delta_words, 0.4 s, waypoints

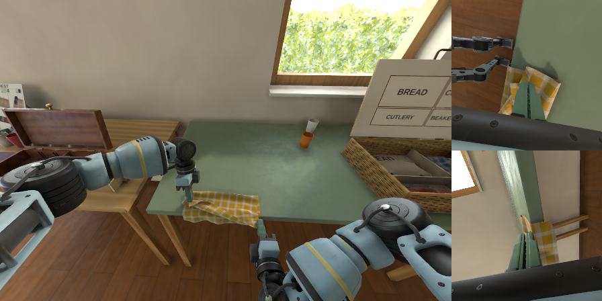R 117 520 242, 2 22 97, -1 98 -22, 2. L -140 515 341, 3 95 -31, 4 31 95, 1. Base. Head 3 39. Camera 540, 0 63 78, 100 0 0

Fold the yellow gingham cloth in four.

R down 4 near 2 tipaway 3 close 2 L down 1 near 7 tipaway 1 close 1 B500500500
